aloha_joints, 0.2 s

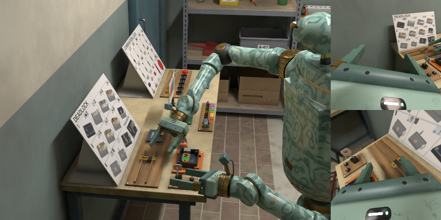R joints 94 55 -118 100 18 -4 -114, 583 -199 63, 62 59 -52, 70 -72 2, 78. L joints 19 23 -7 114 66 -45 151, 578 177 179, 83 -55 -7, -55 -78 -30, 110. Torso joints 324. Base. Camera 813 1299 966, -15 -89 -44, -99 17 -1
[0.333, 0.393, -0.118, 1.995, 1.152, -0.777, 2.642, 1.00, 1.636, 0.964, -2.055, 1.742, 0.316, -0.072, -1.983, 0.71, 0.324, 0.000, 0.000, 0.000]

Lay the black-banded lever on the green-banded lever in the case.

[0.335, 0.393, -0.118, 1.996, 1.152, -0.779, 2.644, 1.00, 1.811, 0.805, -2.319, 1.478, 0.150, 0.371, -1.996, 0.71, 0.324, 0.000, 0.000, 0.000]
